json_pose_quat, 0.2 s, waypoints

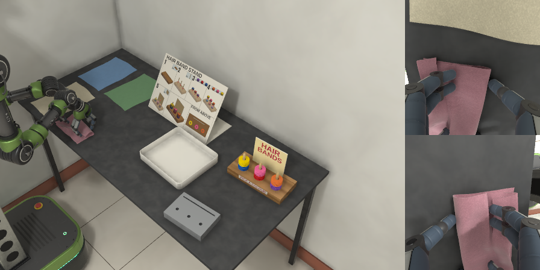R 438 -96 801, -8 1 -100, -99 7 8, 51, tips 0 -34 145, 12 34 147, -12 34 146. L 451 37 799, -4 0 -100, 100 -3 -4, 51, tips 0 34 145, 12 -34 146, -12 -34 147. Base. Camera -278 -1570 2214, 53 50 -69, 69 -73 0
{"right": {"position": [0.438, -0.096, 0.801], "rotation": [0.026, 0.681, -0.731, -0.031], "gripper": 0.051, "thumb": [0.000, -0.034, 0.145], "index": [0.012, 0.034, 0.147], "middle": [-0.012, 0.034, 0.146]}, "left": {"position": [0.451, 0.037, 0.799], "rotation": [0.013, -0.716, -0.697, 0.015], "gripper": 0.051, "thumb": [0.000, 0.034, 0.145], "index": [0.012, -0.034, 0.146], "middle": [-0.012, -0.034, 0.147]}, "base": [0.000, 0.000, 0.000]}

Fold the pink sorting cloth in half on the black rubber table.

{"right": {"position": [0.443, -0.096, 0.800], "rotation": [0.024, 0.681, -0.731, -0.029], "gripper": 0.042, "thumb": [0.000, -0.026, 0.143], "index": [0.012, 0.027, 0.146], "middle": [-0.012, 0.027, 0.145]}, "left": {"position": [0.455, 0.038, 0.799], "gripper": 0.041, "thumb": [0.000, 0.025, 0.143], "index": [0.012, -0.027, 0.145], "middle": [-0.012, -0.027, 0.146]}, "base": [0.000, 0.001, 0.000]}
